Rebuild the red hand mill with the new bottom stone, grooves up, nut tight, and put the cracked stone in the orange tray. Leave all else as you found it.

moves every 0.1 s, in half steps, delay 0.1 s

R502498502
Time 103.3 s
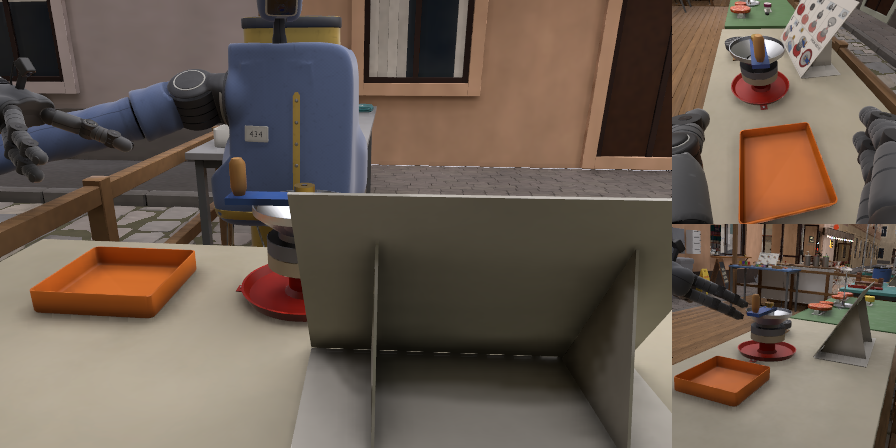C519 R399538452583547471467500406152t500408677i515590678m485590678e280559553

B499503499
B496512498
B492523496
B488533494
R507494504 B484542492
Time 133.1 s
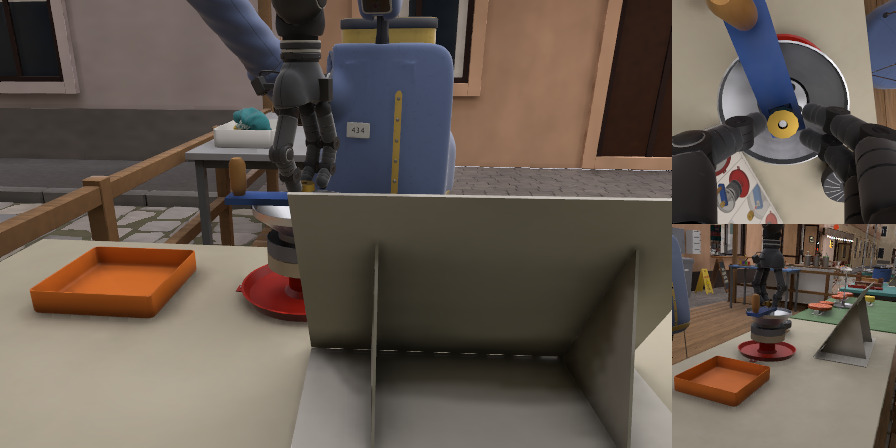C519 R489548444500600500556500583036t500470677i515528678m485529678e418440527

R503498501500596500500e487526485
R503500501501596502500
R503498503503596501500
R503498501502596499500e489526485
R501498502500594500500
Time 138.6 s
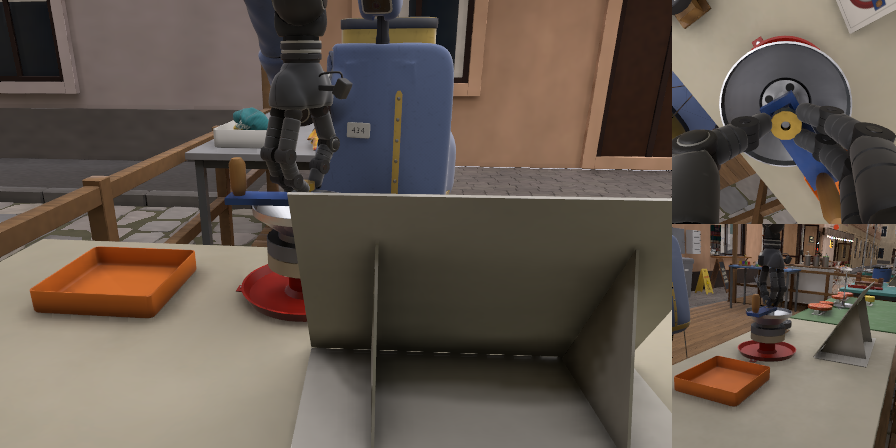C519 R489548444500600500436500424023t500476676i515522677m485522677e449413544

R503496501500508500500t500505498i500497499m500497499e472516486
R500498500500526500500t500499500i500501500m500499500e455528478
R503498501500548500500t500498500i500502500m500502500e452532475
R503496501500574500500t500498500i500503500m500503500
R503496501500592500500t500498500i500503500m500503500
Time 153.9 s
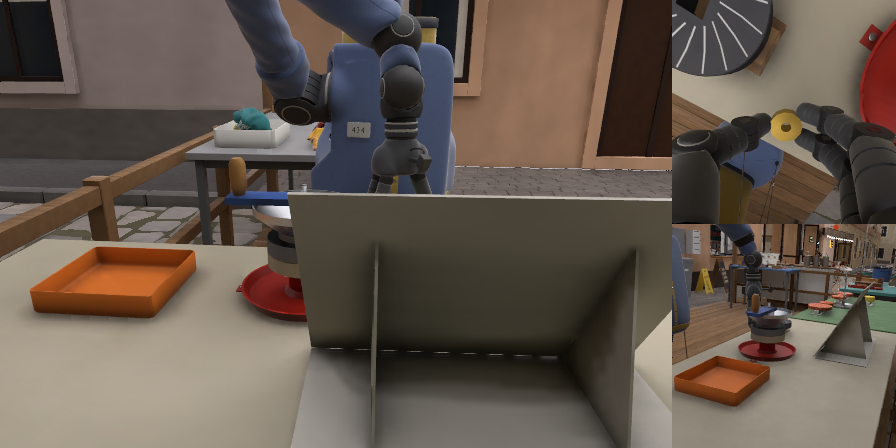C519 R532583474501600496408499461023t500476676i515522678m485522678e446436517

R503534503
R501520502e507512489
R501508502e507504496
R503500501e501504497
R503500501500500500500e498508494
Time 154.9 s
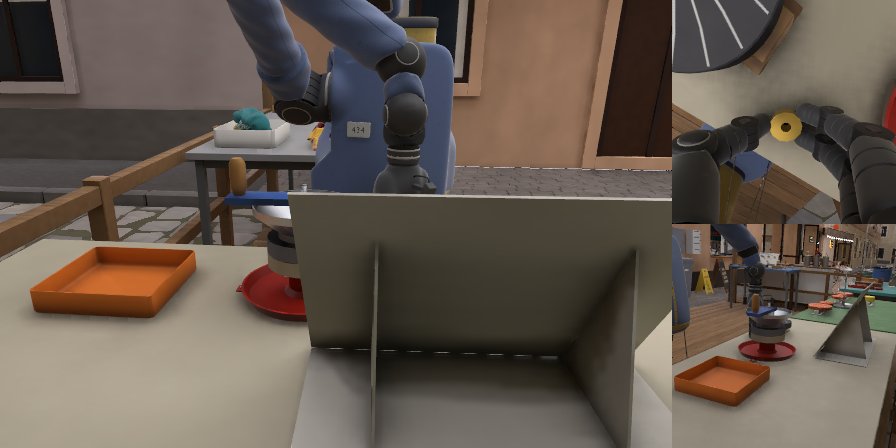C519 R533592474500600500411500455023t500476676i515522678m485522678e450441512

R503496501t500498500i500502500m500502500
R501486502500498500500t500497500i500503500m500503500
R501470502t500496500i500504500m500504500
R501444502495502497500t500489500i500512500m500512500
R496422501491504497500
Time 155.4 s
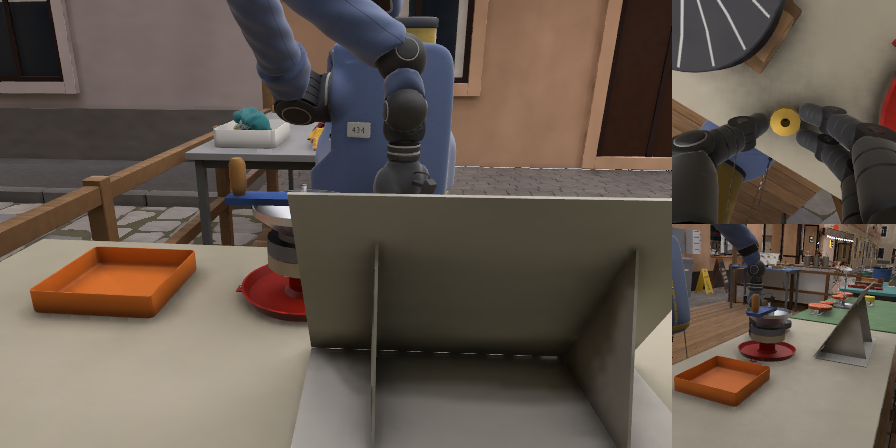C519 R533589474500600500411500455030t500472676i515526678m485525678e449440513

R482404497486504494500e453450563
R470392493482506491500t500497500e432448578
R457392489477508488500e414458586
R444398482473508488500e402470590
R433406479469510489500e397480591
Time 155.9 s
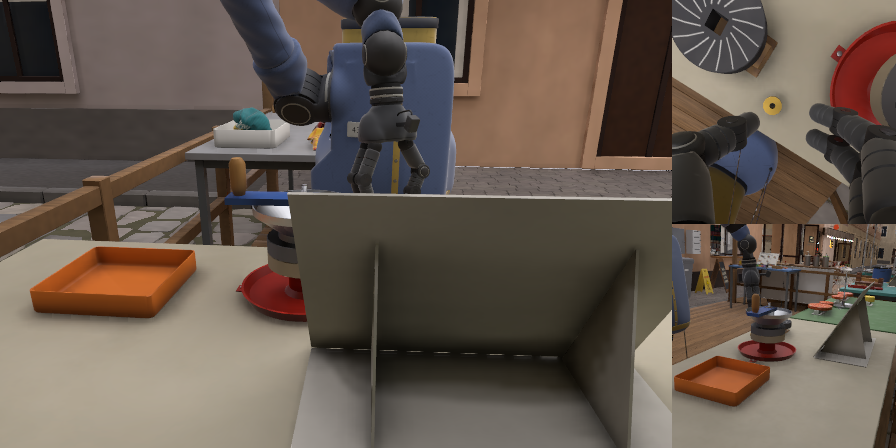C519 R526563472507598484408500460051t500462676i515536678m485536678e433427533

R423412476467510487500e394492590
R418422473465510488500e392504589
R411428471465512488500e393516586
R407438471465512488500e394528582
R404444467463510491500e396540577
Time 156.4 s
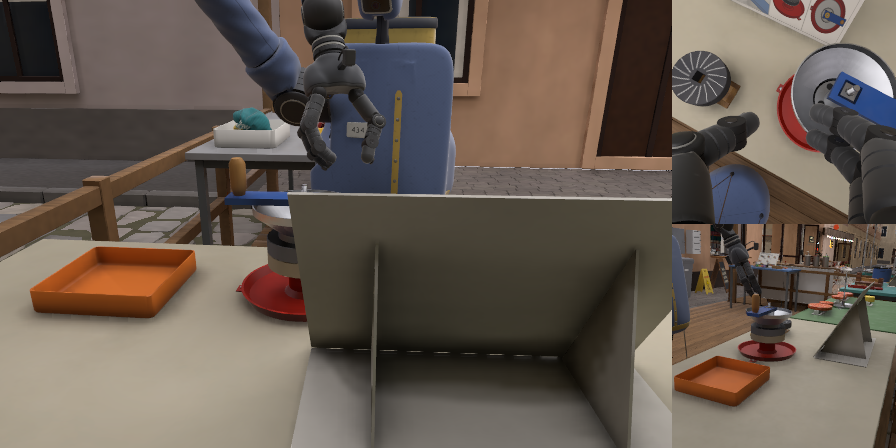C519 R501538463516585450405500470051t500462676i515536678m485536678e398427563

R401454464466510492500e398554570
R397464465468512491500e400566563
R396478464468510493500e404574555
R401496466474508496500e409586543
R422520472480506496500e414604519
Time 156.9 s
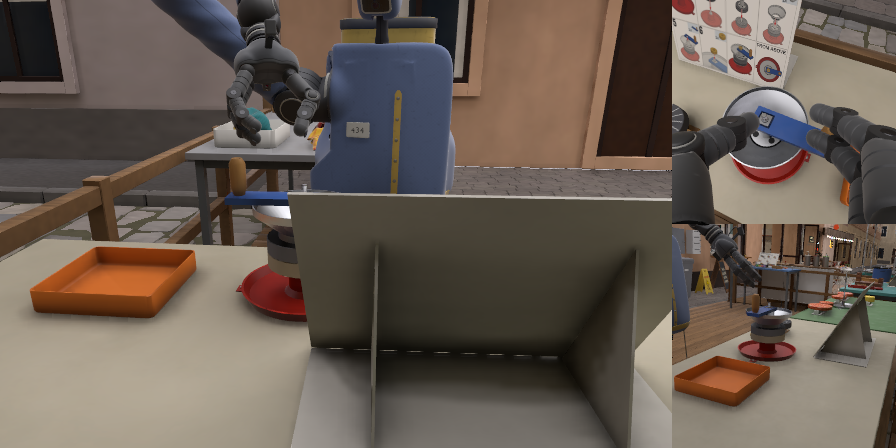C519 R475528453517567427403500478051t500462676i515536678m485536678e377440578

R448540481485506498500e420618492
R474560491489504499500e442606476
R493568498
R503554501
R505534503
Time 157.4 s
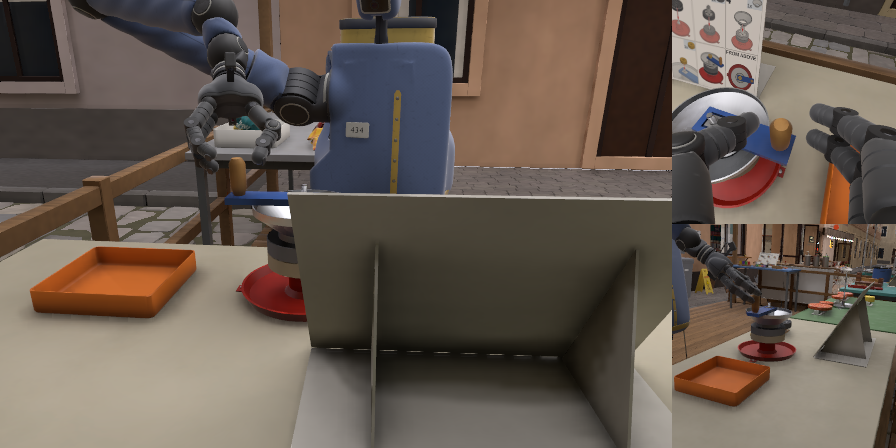C519 R461541448515557420402500481051t500462676i515536678m485536678e360464576

R503516503
hold
hold
hold
hold
hold
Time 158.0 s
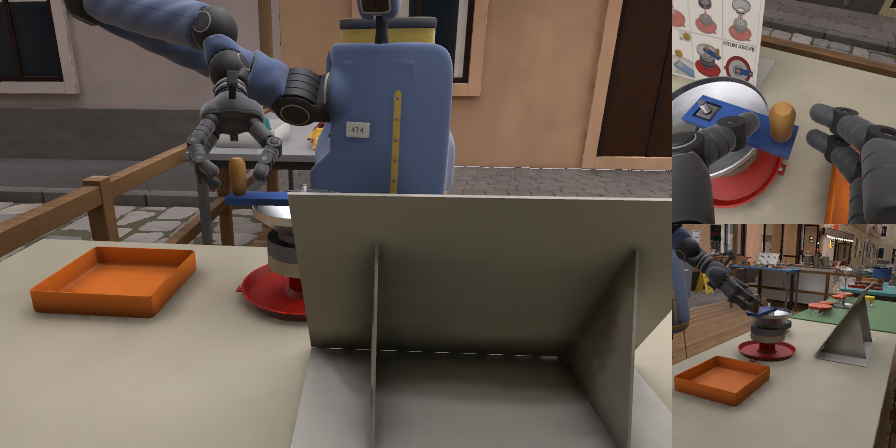C519 R462546448515557419402500481051t500462676i515536678m485536678e359467575

R504496501
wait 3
Rt500508500i500492500m500492500
Rt500512500i500488500m500488500
Rt500512500i500488500m500489500
Rt500512500i500488500m500488500
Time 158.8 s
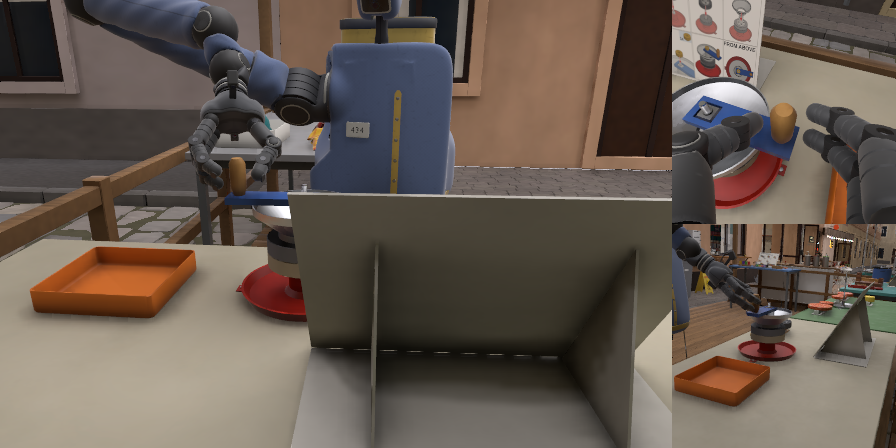C519 R462546448515557419402500481039t500469676i515530678m485530678e360467574

Rt500505500i500497500m500497500
Rt500505498i500497499m500496499
Rt500514494i500491496m500491496
Rt500524489i500483493m500483493
R500492500t500525488i500483493m500483493
R501482502t500526488i500482493m500481493
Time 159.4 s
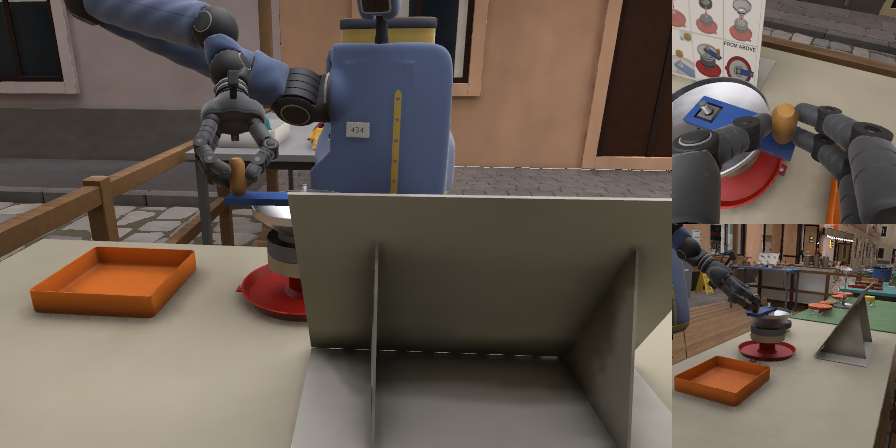C519 R462546448515557419402500481018t500478676i515519676m485520677e360467574

R501466502
R501452502
R512450498e509476510
R531458492
R558466478
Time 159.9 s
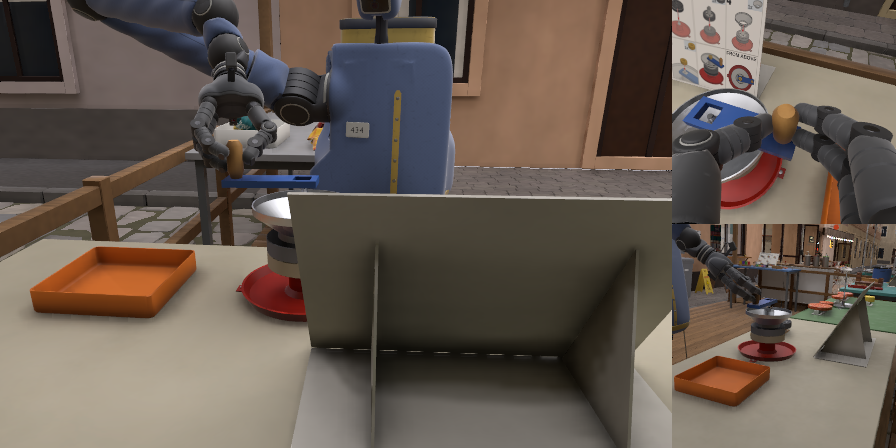C519 R463536447515557419402500481017t500479675i515519676m485520677e363460575

R583476465e562450432
R603484455e582444413
R615490453e591452404
R619500452e597464402
R618510450e600474404
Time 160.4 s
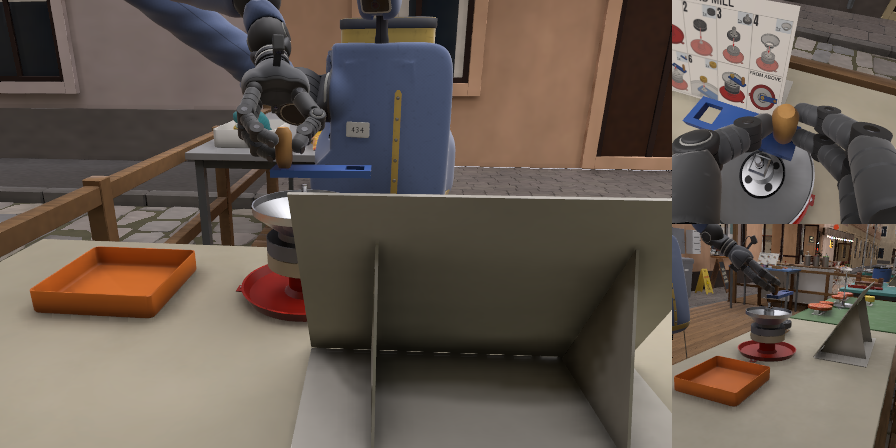C519 R485532437515558420402500481017t500479675i515519676m485520677e382448556

R617524451497498499500e600488403
R613536454e596500405
R606550456e592516406
R598566459e586532408
R585582465e577546413
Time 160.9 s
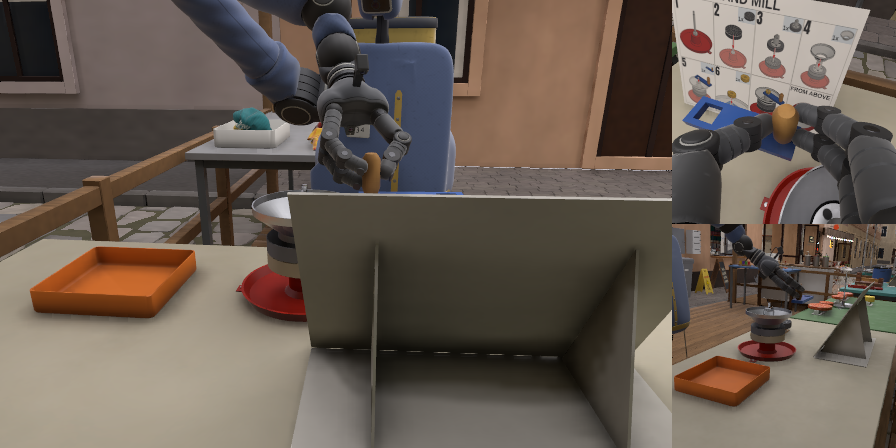C519 R519543422516557419402500481017t500479675i515519676m485520677e417445524

R571598471498498501500e566558416
R552608479e549568424
R536612487e533576433
R518604492e519572446
R508584498e506564460
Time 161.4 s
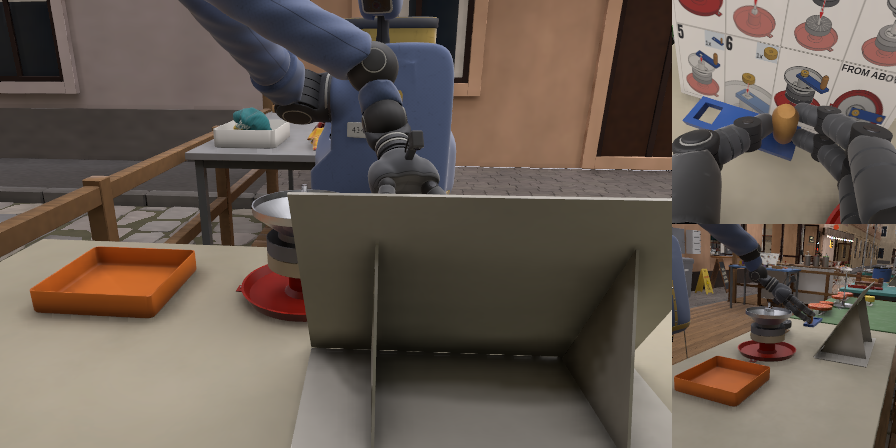C519 R535572415516557420402499480017t500479675i515519676m485520677e432461504

R503558501e498546475
R501538504e495532485
R501518504e493520492
Re493510498
R501498502
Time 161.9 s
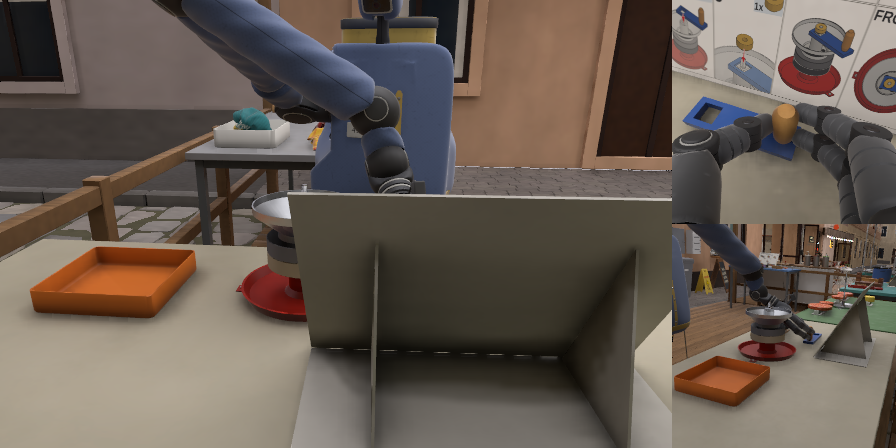C519 R536585415516557419402499480017t500479675i515519676m485520677e433468500

hold
hold
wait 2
R501498502
hold
hold
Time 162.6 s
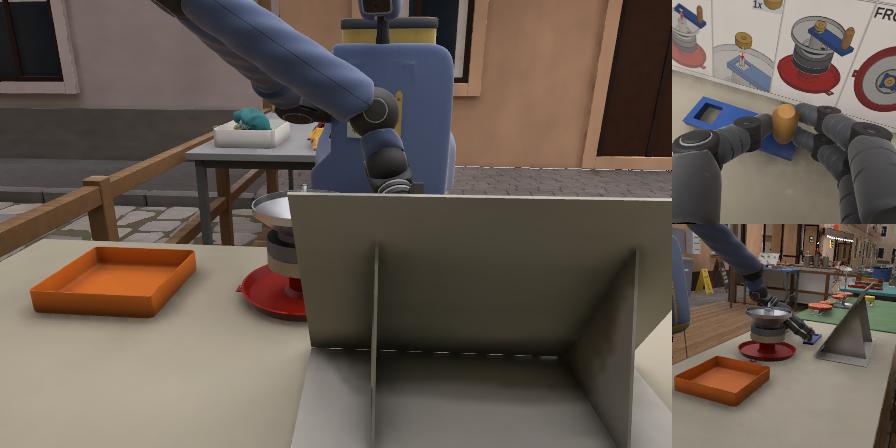C519 R535585414516557419402499480017t500479675i515519676m485520677e432468500

hold
Rt500513495i500491497m500490497
Rt500500499i500499500m500499500
R503496501t500499500i500501500m500501500
R503492501t500498500i500503500m500503500
R503480501t500497500i500504500m500504500
R501466504t500492500i500509500m500508500
R501440504502500499500t500487501i500513501m500513501
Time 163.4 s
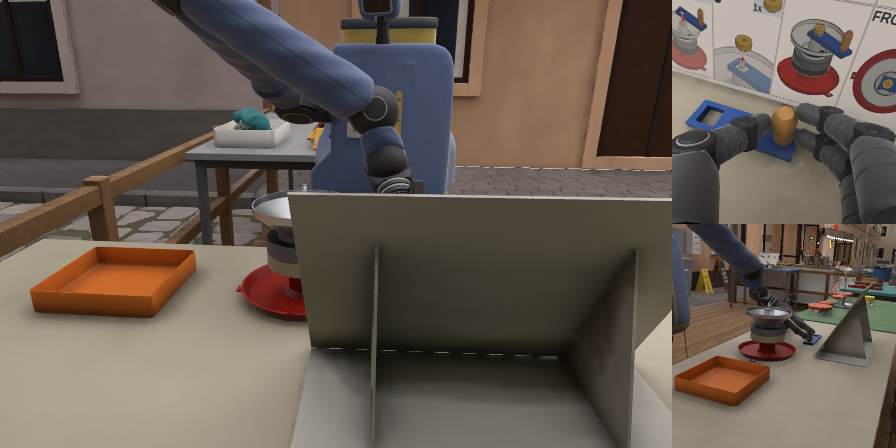C519 R535583414517557419402500480024t500476676i515522677m485523677e432467501

R499414504507502502500i500512501e496444533
R487392511520508504500e503418549
R472380519533514506500m500503500e500412561
R451388532544518507500t500499500e492422561
R433402540552522507500t500499500e488436556
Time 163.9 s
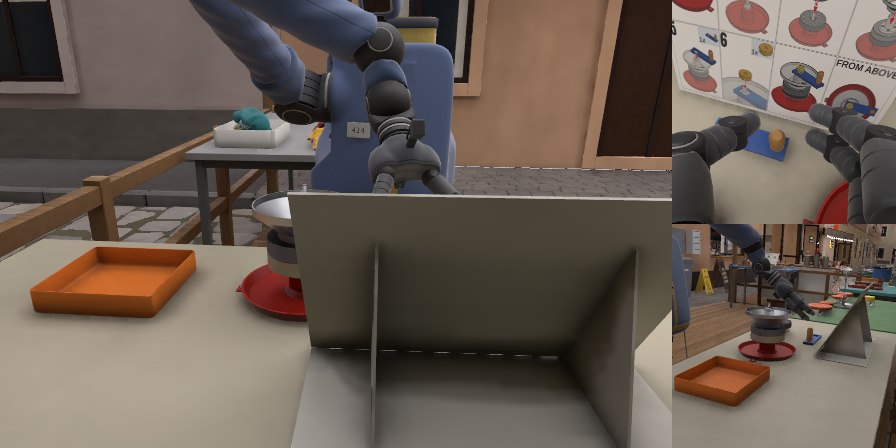C519 R532560417511567427401500485050t500463677i515536678m485535678e431449512

R420418546556524505500e487452546
R410430554559524502500e485468538
R403446558561524500500e480482529
R400464561558524498500e479494519
R405488557547520498500e481492519
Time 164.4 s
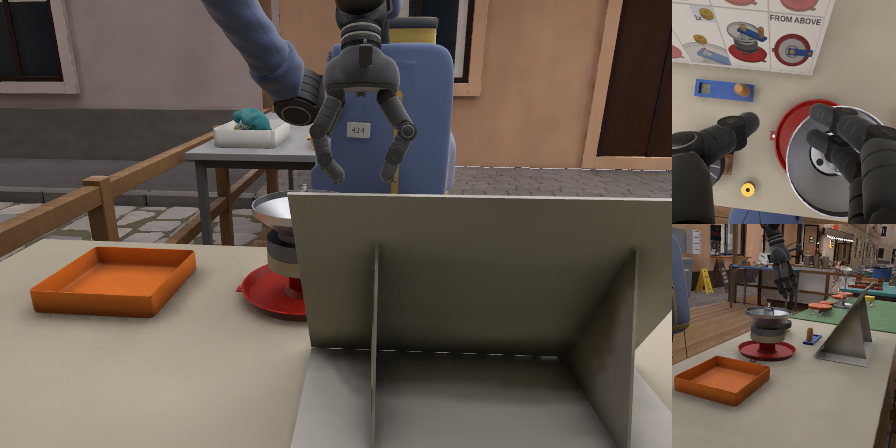C519 R508540431499595468400501506051t500462677i515536678m485536678e425437526

R417510549539516496500e486486521
R442536535527510498500
R472558517517506501500
R489578506
R499584503
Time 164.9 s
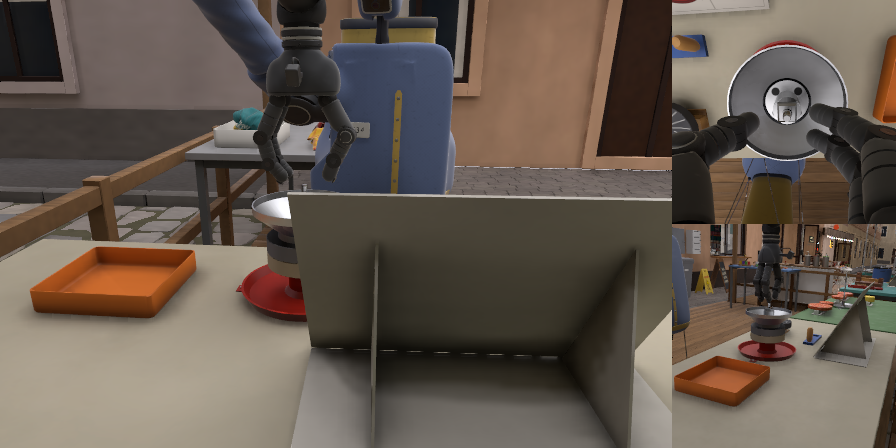C519 R489548443500600499402500519051t500462677i515536678m485536678e418440527

R501566504
R503542503
R503518501
hold
R501498502
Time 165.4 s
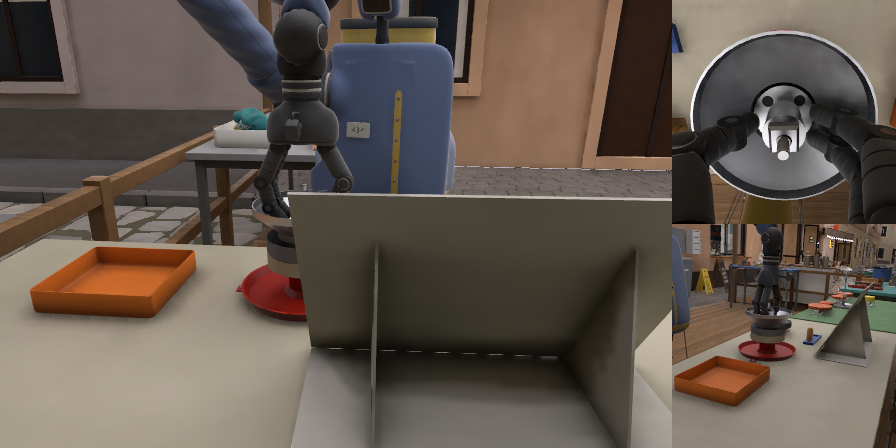C519 R489561443499600500402499519051t500462677i515536678m485536678e417445523

hold
R503498501t500503500i500497500m500497500
Rt500505500i500495500m500495500
Rt500505500
Rt500505500i500495500m500495500
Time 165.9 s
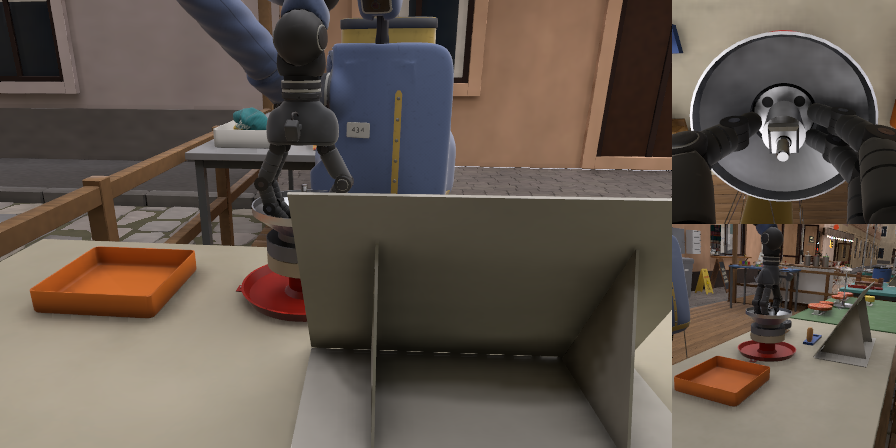C519 R489561443499600499402500519044t500466677i515533678m485533678e416446523

Rt500505500i500496500m500495500
Rt500505500i500496500m500495500
Rt500499500i500496500m500495500
Rt500499500i500496500m500495500
Ri500496500m500495500
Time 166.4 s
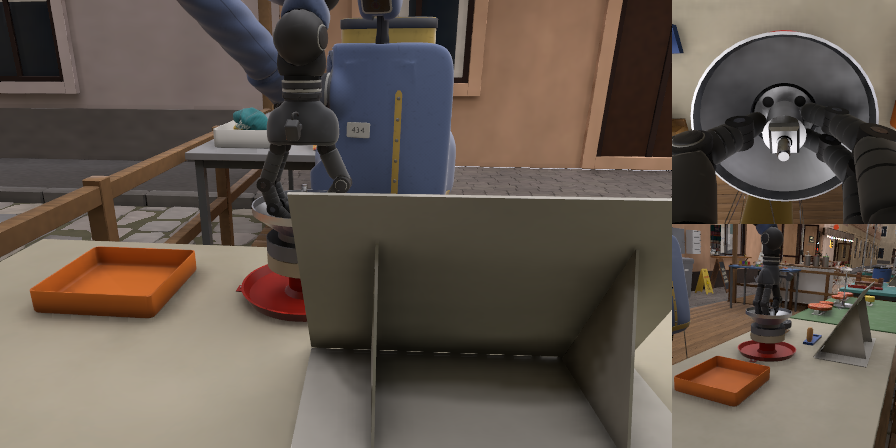C519 R489561443499600499402500519034t500469677i515527678m485526678e416446523

Ri500496500m500501500
Ri500499500m500501500
Rt500510497i500494498m500492498
Rt500520493i500487495m500485495
Rt500518494
Rt500519493i500485495m500485495
Rt500522492i500483494m500483494
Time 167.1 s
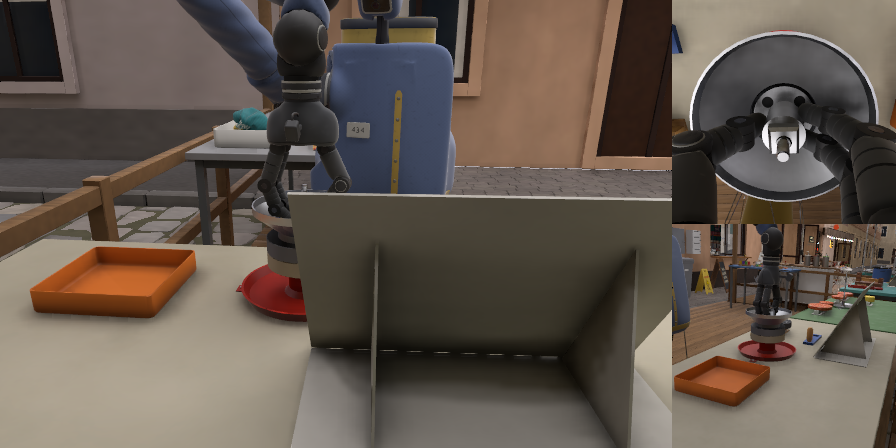C519 R489561443499600500402499520029t500472676i515523677m485523678e416446523

Rt500525490i500481493m500481493
Rt500527489i500479492m500479492
R503494501501500502500
R503492501
R503490501e507494502
R503486501
R503482501
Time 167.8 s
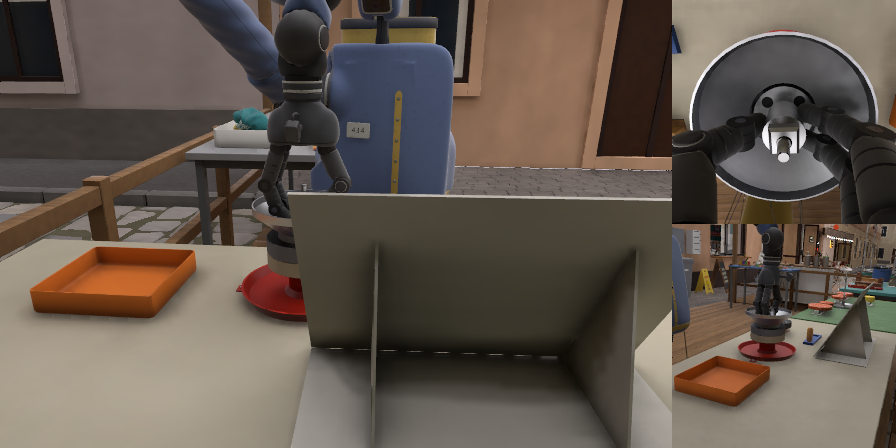C519 R489561443499600500402499520028t500472676i515523677m485523678e418445523

R503478501
R503472503
R503466503
R503454503
R503448501
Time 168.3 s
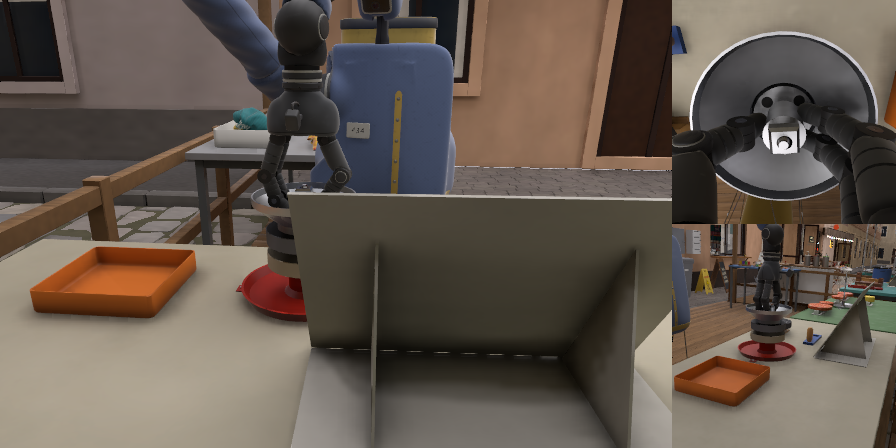C519 R489556443499600500402499520028t500472676i515523677m485523677e418442526

R503446501
R503442503
R503436501
R503426501
R503420501
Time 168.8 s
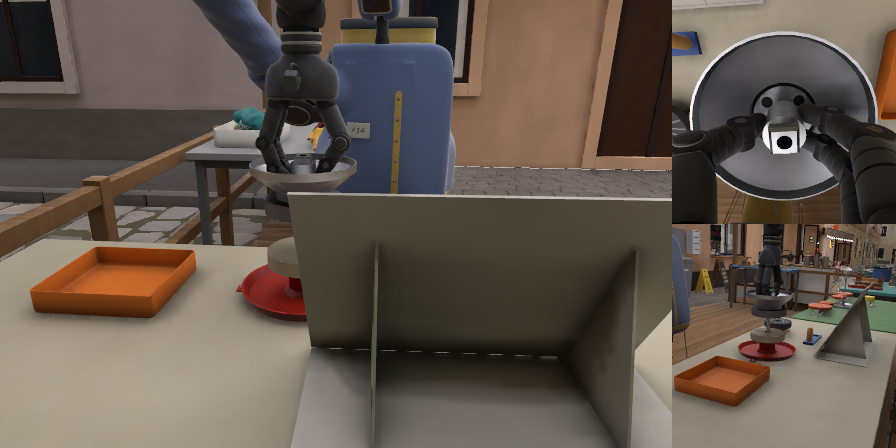C519 R489543443499600500402499520028t500472676i515523677m485523678e420437529

R503422501e528462523
R502428499e541448531
R493442490e539460523
R480460477e526484504
R466486458500504500500e515504487
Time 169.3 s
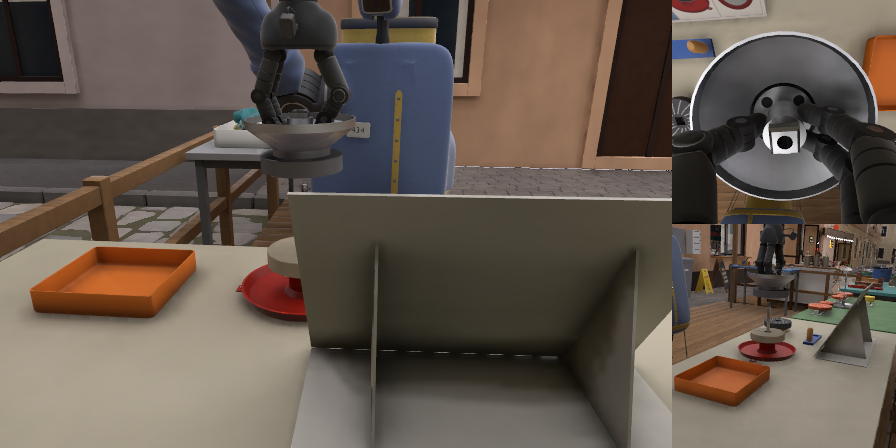C519 R487526441499600500402499520028t500472676i515523677m485523678e428426536

R456506447500506500500e511516474
R450522440499506503500e508528464
R449532437499506503500e506534458
R448542437498506501500e497546451
R449548438498506501500
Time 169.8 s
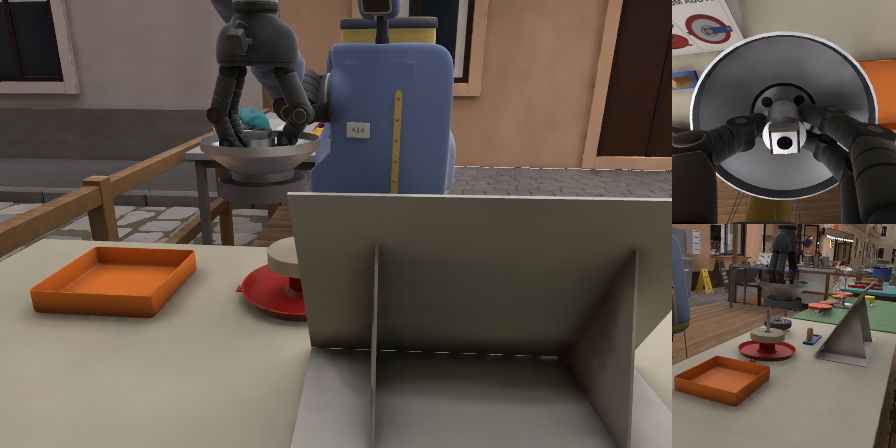C519 R472536423499600501403499525028t500472676i515523677m485523678e429434527

R450556442498508501500
R455558445498508501500
R459564450499508503500
R463568455499508503500
R469574462496506501500
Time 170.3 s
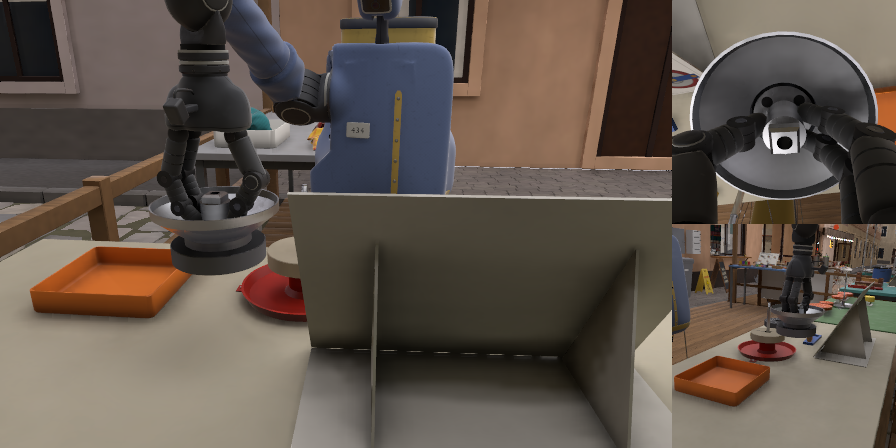C519 R459556408499600501405498532028t500472676i515523677m485523678e428448515

R473578467496506501500
R480572477498504501500e484568461
R489562487498504501500e483562467
R496548495e488546476
R503534501e488538483
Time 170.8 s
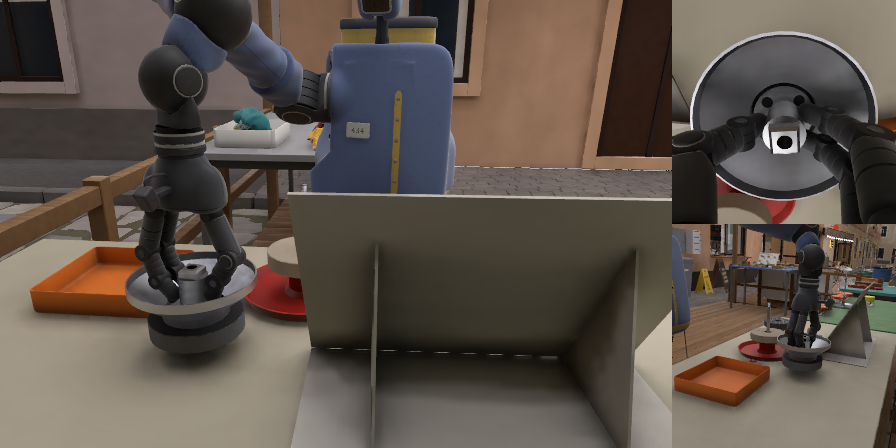C519 R454577402498600501407498536028t500472676i515523677m485523678e424463507

R505518503e487536485
R503512503e491532486
R503500501
hold
hold
R501502502t500515495i500488496m500488496
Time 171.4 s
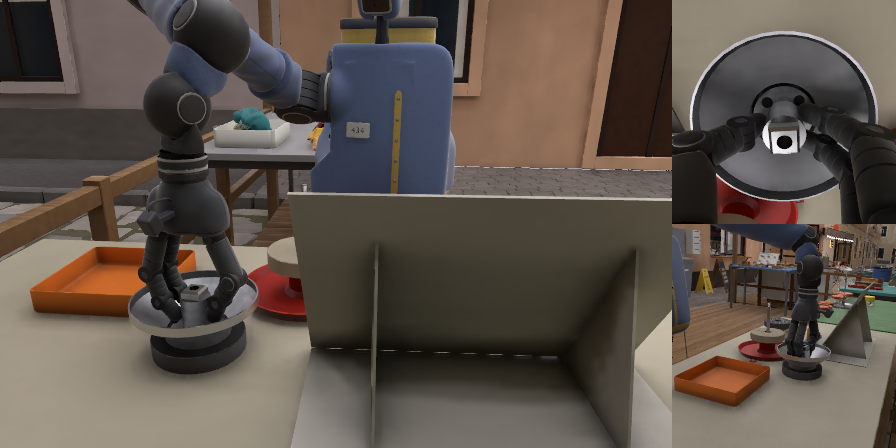C519 R454581402498600500407498536028t500472676i515523677m485523677e421468506

Rt500501500i500499500m500499500
R501500502t500499500i500501500m500501500
R503496501t500498500i500503500m500503500
R503486501t500497500i500504500m500504500
R503468503t500493500i500509500m500510500
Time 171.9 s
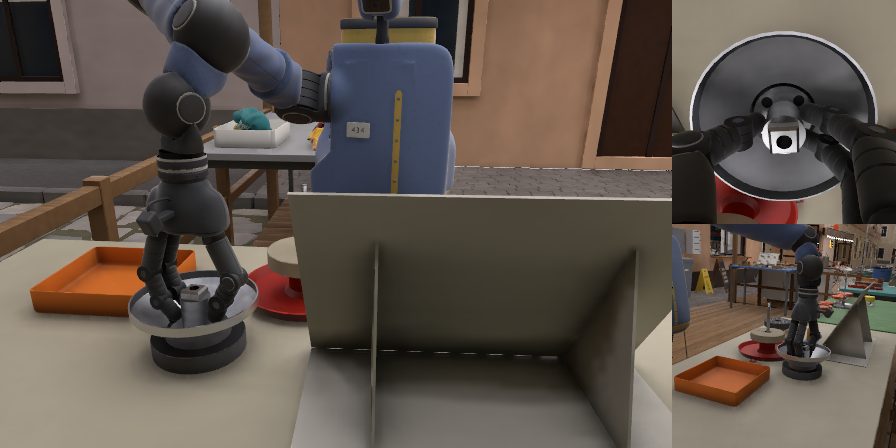C519 R454581402498600500407498536035t500468676i515526678m485526678e421467506

R503444503t500485500i500517500m500518500
R504426505t500478500i500523500m500524500
R517424520494496502500t500475500i500526500m500526500
R534434542487492504500t500474500i500527500m500527500
R550438564479486507500t500473500i500527500m500527500
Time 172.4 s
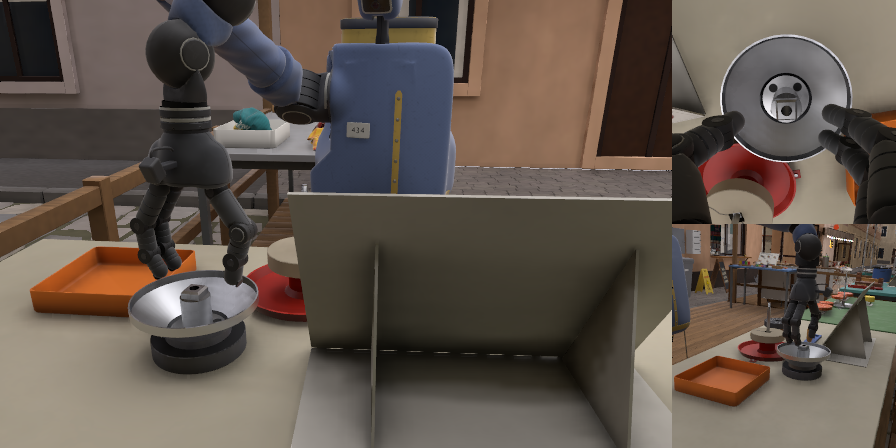C519 R457564406497600494406499533098t500438677i515558678m485558678e419457513

R563442579473482508500t500477501i500525500m500521500
R572446588467478508500t500487500i500517499m500517499e443450579
R576450595463476508500t500493499e444454581
R577456599461476504500t500496499e448466575
R577462597465478503500t500497499e455476564
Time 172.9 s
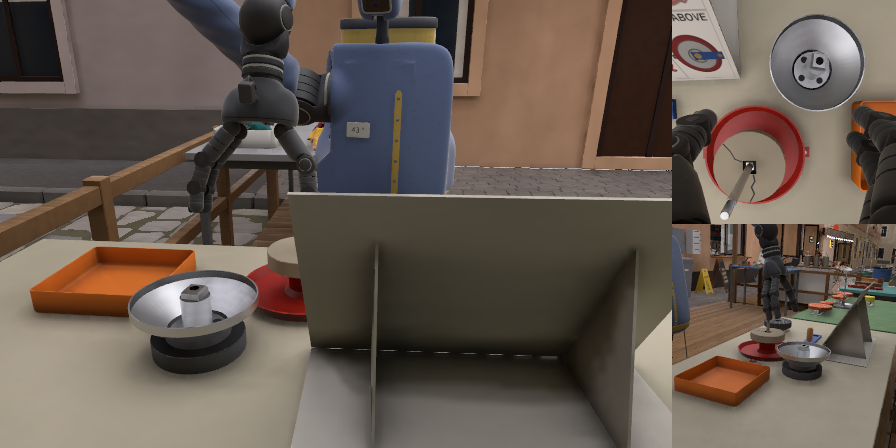C519 R474551427493593465401498515145t500416677i515583678m485583678e407444531

R566474584475482500500t500499500i500501500e470482545
R557486568483486499500t500501500
R537510543491492499500
R519538519497496499500
R506570505
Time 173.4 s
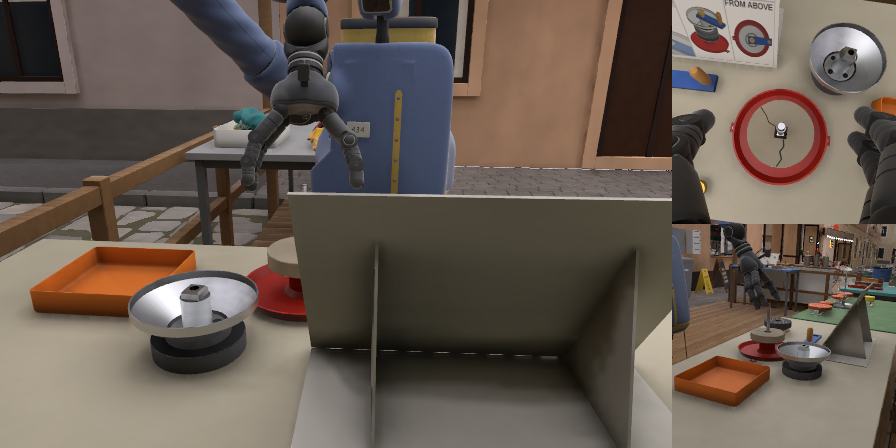C519 R489550445498584447400500502147t500414676i515584678m485584678e401440540

R503594501500500500500e497544457
R501600502e499548456
R503590501e497550457
R503568503e495542466
R501544504e495530478
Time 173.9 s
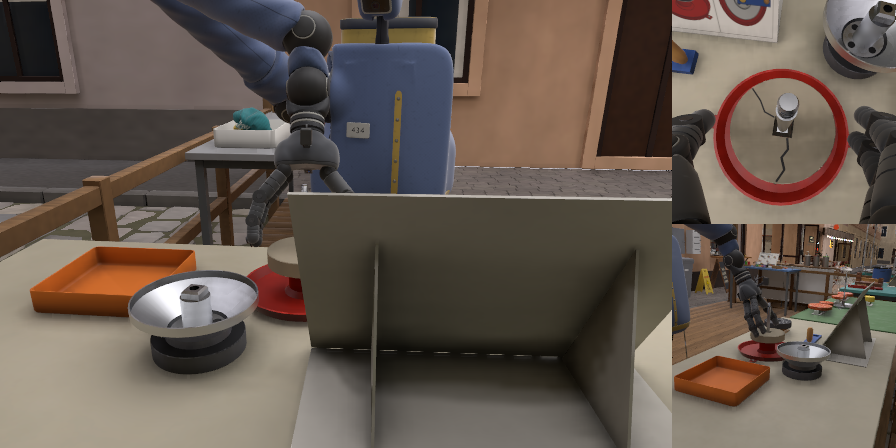C519 R489574445498585447400500502147t500414676i515584678m485584678e402451529

R501522504e494518489
R503504501
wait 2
R503496501t500503500i500497500m500497500
R503494503t500504501i500496501m500496501
R503494503t500514504i500489503m500489503
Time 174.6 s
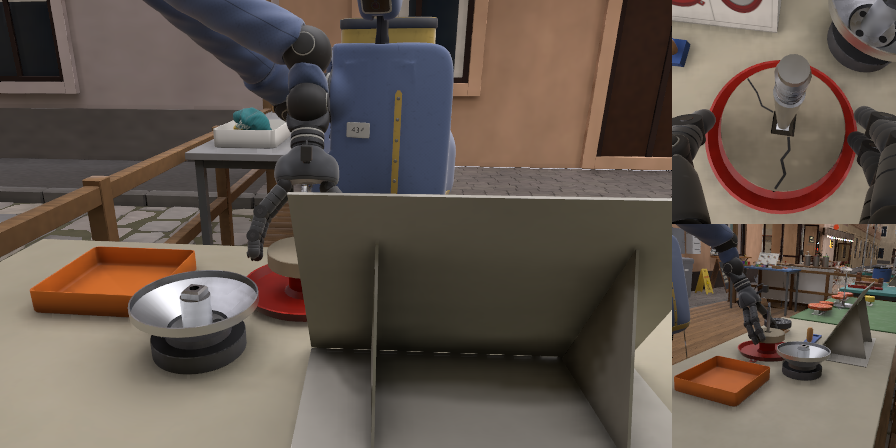C519 R489578445499585447400500502145t500415676i515584678m485583678e402453528

Rt500503501i500498501m500498501
Rt500510502i500491502m500491502
Rt500495497i500502498m500502498
Rt500503500i500496500m500497500
Rt500513501i500490501m500490501
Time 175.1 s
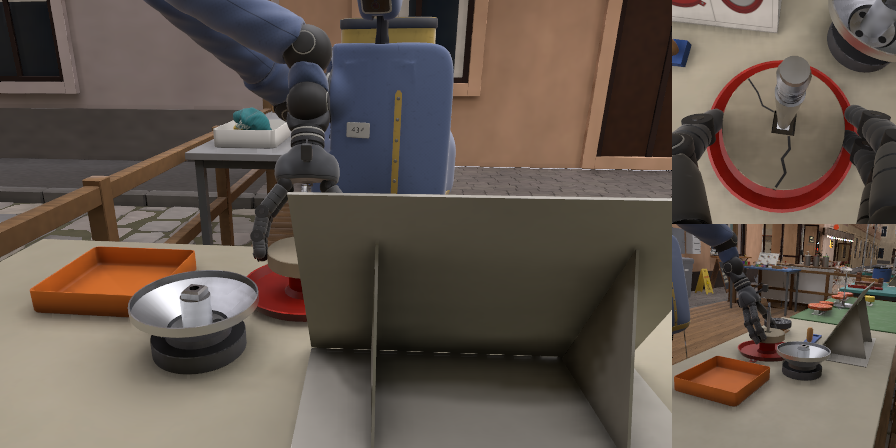C519 R489577445499585447400500502126t500425679i515574680m485574680e402453528

Rt500528502i500479502m500479502
Rt500529500i500478501m500477501
Rt500530499i500478500m500477500
R501492502i500477500m500476500
R501482502i500478501
R503468503m500477501
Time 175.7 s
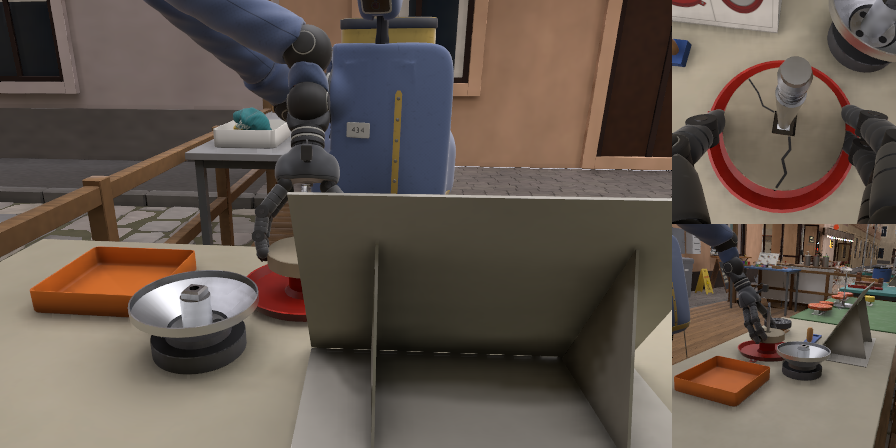C519 R489577445499585447400500502118t500429678i515569679m485570679e402453528

R503458503
R503442503
R501420504e494468535
R501400504e495458545
R503386503e497456549
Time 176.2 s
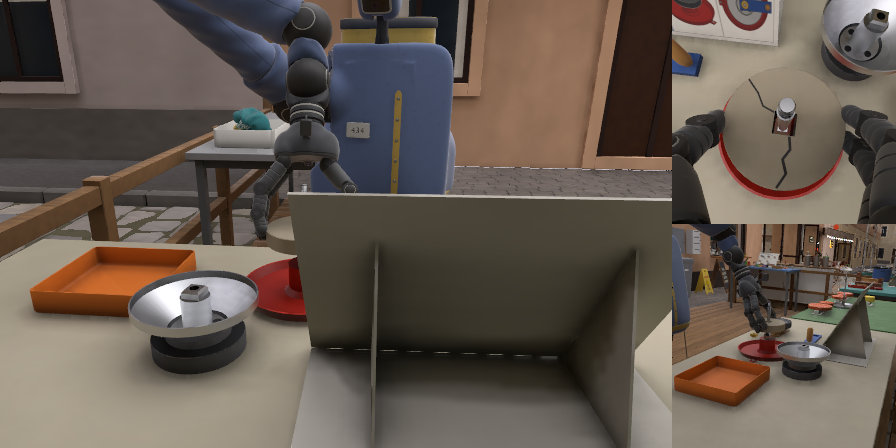C519 R489562445498585447400500502118t500429678i515570679m485570679e401444537

R503392501e497462545
R501410502e499470536
R484442501500504500500e490484528
R458470501500510500500e477500526
R427494502500516500500e464512526
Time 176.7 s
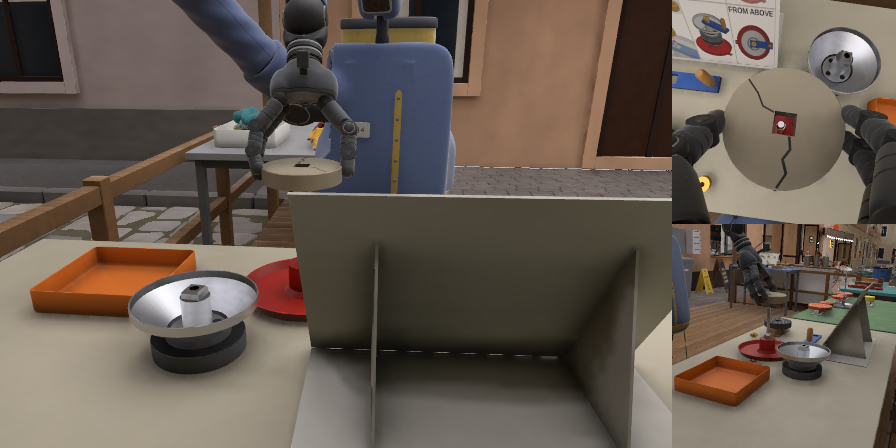C519 R487541445498585447400500504118t500429678i515570679m485570679e401437545

R403512504500524500500e457520524
R390522503498532501500e460524519
R385530503499538503500e468522512
R387534502501540502500e475522506
R389536501501542502500e479522500
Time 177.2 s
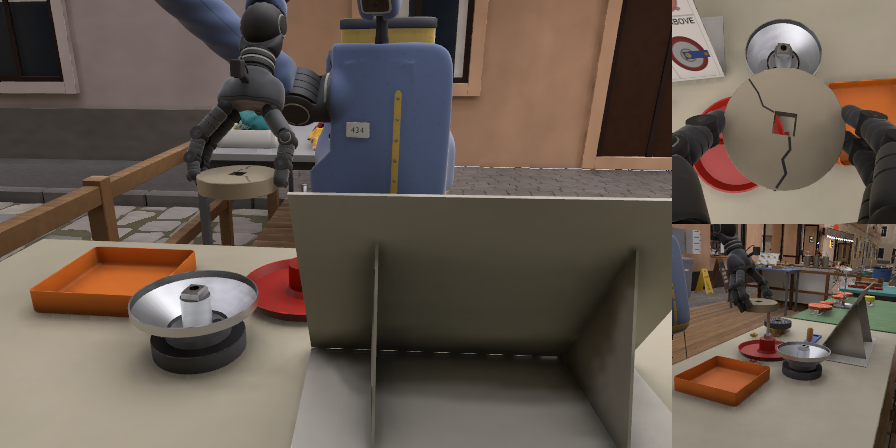C519 R456548445483585450405500532118t500429678i515570679m485570679e389442552

R387540502499544503500e482524495
R387542502499544503500e481528491
R389542501501540502500e479532492
R391544501501536502500e477534493
R403544504499530503500e477534495
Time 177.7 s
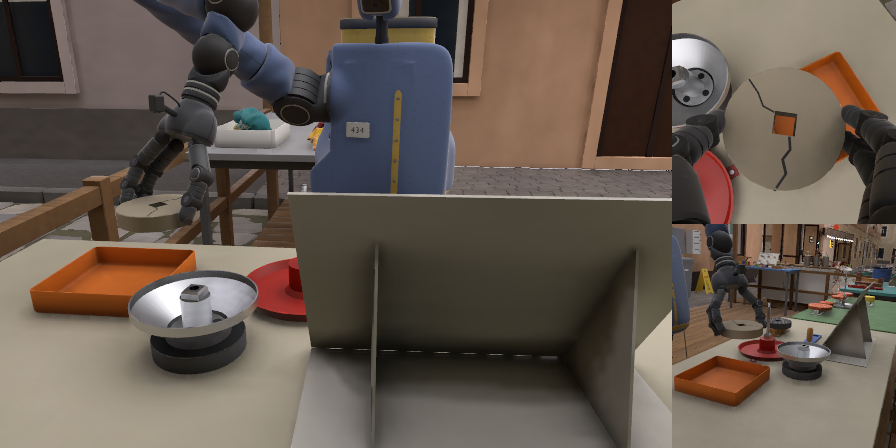C519 R424561445465585460425500566118t500429678i515570679m485570679e382450552

R422538504499522503500e479532494
R448530502499514503500e483528493
R480526502e492522488
R498516501e499514490
R505504503501500502500
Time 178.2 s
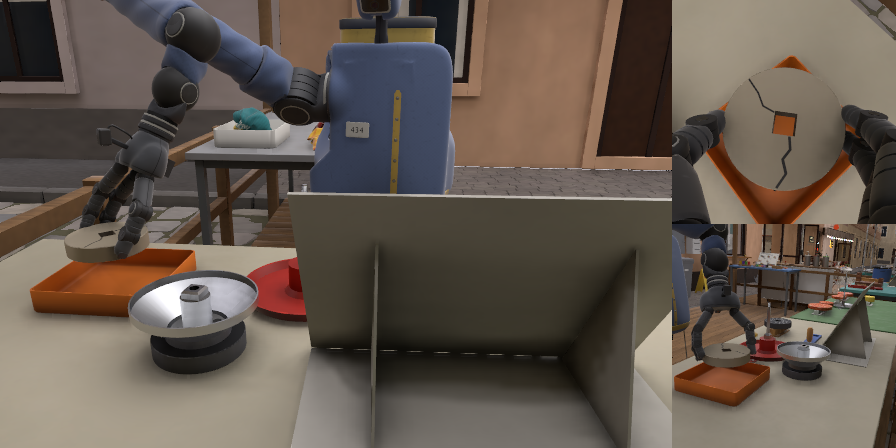C519 R408571446459584465435500576118t500429678i515570679m485570679e378456551

R505494503
hold
hold
hold
R501504504
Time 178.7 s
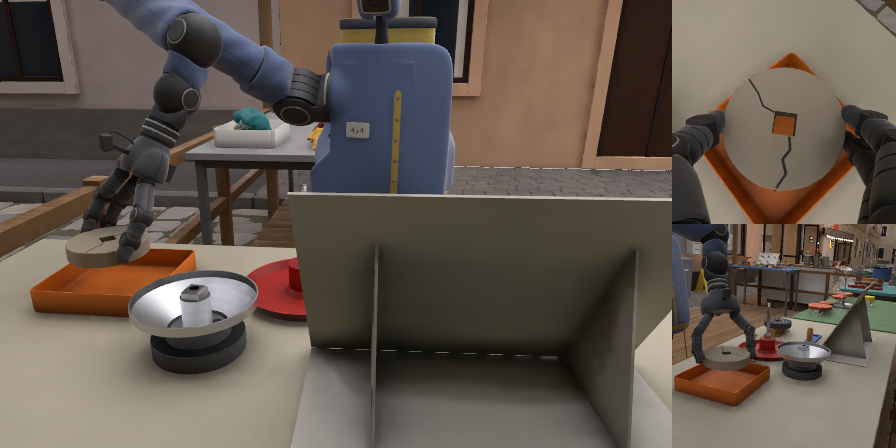C519 R408573446459584466435499576118t500429678i515570679m485570679e379456550

R502520506501502502500
R502540506
R503552503501500502500
R503550503501500502500
R503540501e502524479
